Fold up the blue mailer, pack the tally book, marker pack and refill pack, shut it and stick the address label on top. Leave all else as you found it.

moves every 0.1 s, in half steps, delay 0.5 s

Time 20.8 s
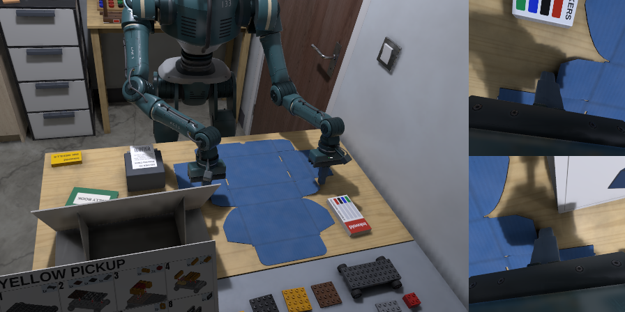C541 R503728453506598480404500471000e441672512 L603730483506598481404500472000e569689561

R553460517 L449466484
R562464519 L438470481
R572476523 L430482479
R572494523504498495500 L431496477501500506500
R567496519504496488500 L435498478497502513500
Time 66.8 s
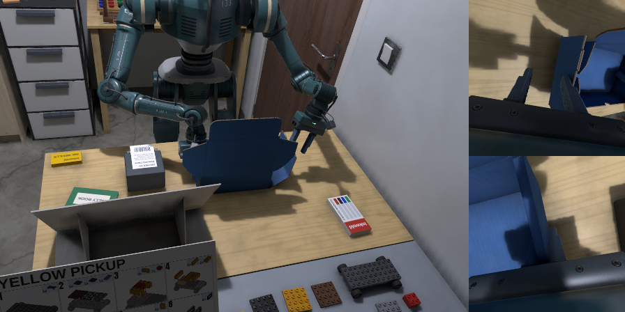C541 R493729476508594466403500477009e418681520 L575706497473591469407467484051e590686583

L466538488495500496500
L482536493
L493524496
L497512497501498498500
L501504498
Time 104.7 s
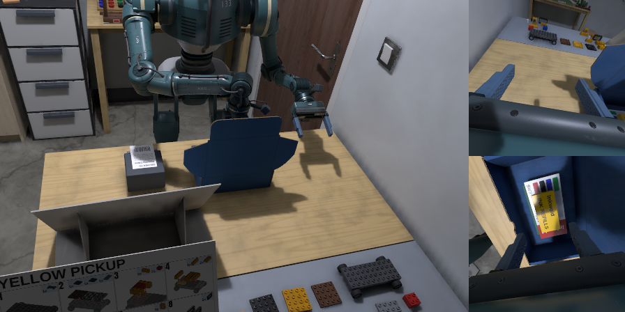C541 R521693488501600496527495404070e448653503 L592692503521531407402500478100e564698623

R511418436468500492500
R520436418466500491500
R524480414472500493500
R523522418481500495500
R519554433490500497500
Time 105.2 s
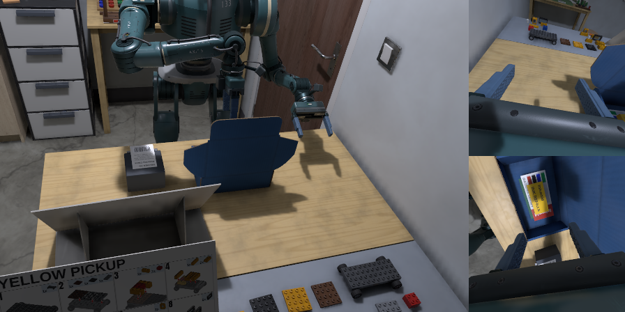C541 R515667490507597476526475407070e438631497 L592691503521531407402500478100e564698623

R515566447496498499500
R511560465e509540502
R506544477
R504524488
hold
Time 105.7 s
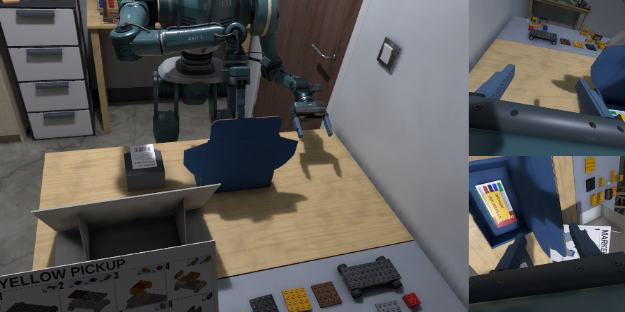C541 R519656471513588453523452416070e439624497 L592692503521531407402500478100e564698623

hold
hold
hold
hold
R497500500
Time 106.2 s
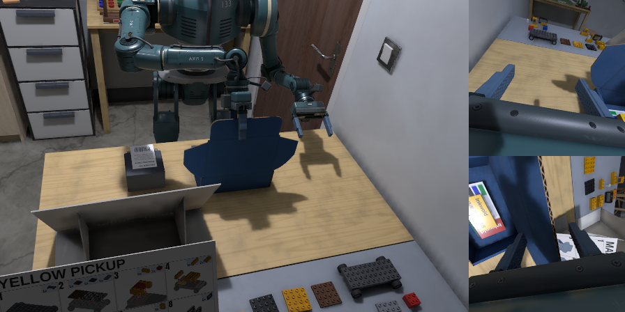C541 R522668462514587452524450417070e441632498 L592692503521531407402500478100e564698623

hold
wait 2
R498502509485502496460
R496504517471502492460
R495506522464502491460
R495506519462502490460
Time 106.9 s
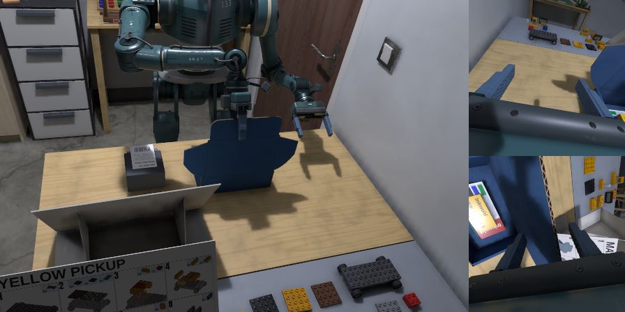C541 R522668462514587452524450417070e441632498 L592692503521531407402500478100e564698623

R495512519464500491460
R493518518465500492460
R496516515464500491490
R496518512464500491490
R498514509464500491490
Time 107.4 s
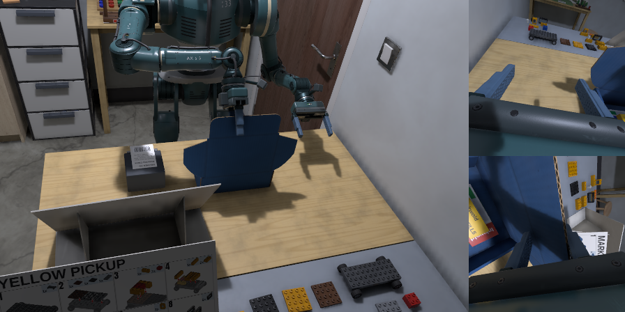C541 R521668465517574435519433429046e437633497 L592691503521531407402500478100e564698623

R498510506464500491490
R499506504464500491494e510514503
R499504502477500494489
hold
hold
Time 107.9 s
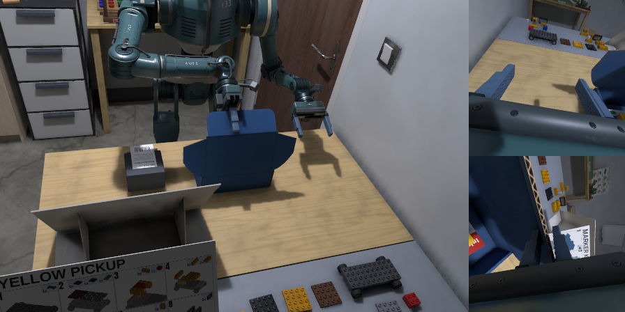C541 R520671470523548415512412454015e435638498 L592691503521531407402500478100e564698623

R499500502490500497540 L500500497
R500500503477500494540 L501500493
R500500503469498493540 L502500491
R500504503475500495540 L502500491
R499502502497500500540 L503498487
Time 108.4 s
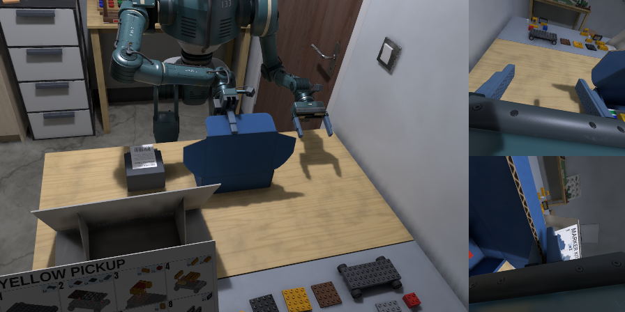C541 R519672471525529408507404472002e436641498 L592692503521531407402500478100e564698623

R499500502521500506540 L502498481
R498494506534500509540 L502500478
R496488517532500508540e489476494 L502500476
R491472534519500505539 L503498474
R487460551 L503498474
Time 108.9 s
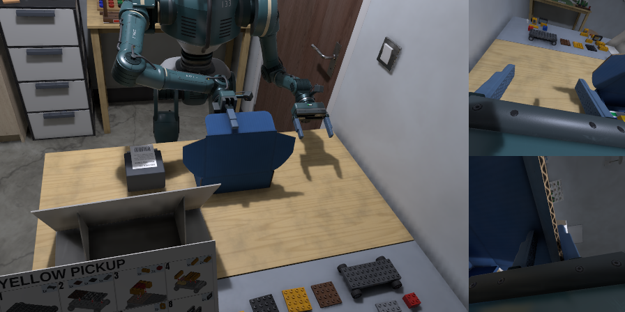C541 R519672471526512404503401488039e438644499 L592691501521531407402500478100e564698621

R478460568498500499500 L501498473
R472468573495502493500 L501500473
R457490543498506483500e482510500 L501498473
R447512505504510473500e448520501 L502498476
R440528479509512466500e425530506 L500498474
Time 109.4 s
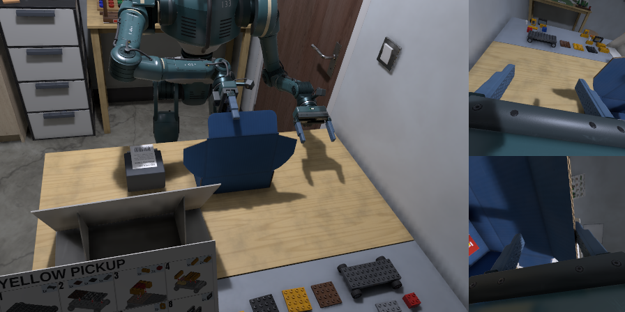C541 R518668476525534409509406467084e435640498 L593691494521531407402500478100e565700615

R441530475511512465500e419532511 L500498472
R441532475511512465500e418528515 L501498473
R441530475509510466500 L500498474
R441532475509510466500 L500498474
R442530473509512466500 L499500473
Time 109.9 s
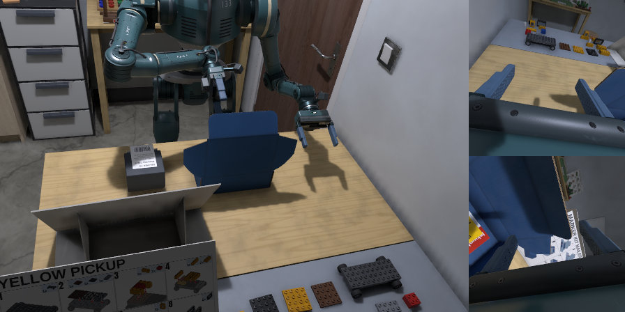C541 R508665486526531409494406466100e431641498 L593691488521531407402500478100e566700608

R442530473512512466500 L500500474
R442530473512510466500 L501498477
R441530475509510466500e424502539 L499498479
R441530475509510466500 L498498480
R441530475509510466500 L498500480
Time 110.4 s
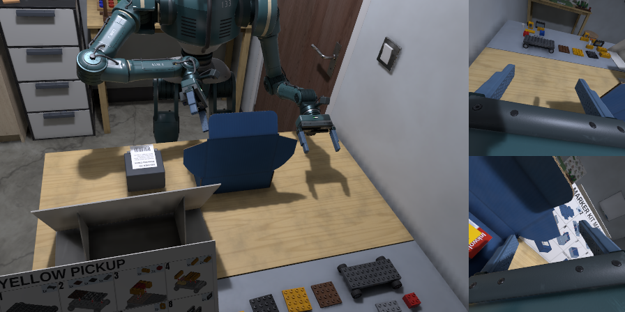C541 R492673480527531409462416460100e410648503 L593690480521531407402500478100e566701600

R441530475509510466500 L500500482
R442530473509512466500 L500500484
R446530471511512468500 L500498487
R454526468511510468500 L500498487
R463522460509510466500 L500500487
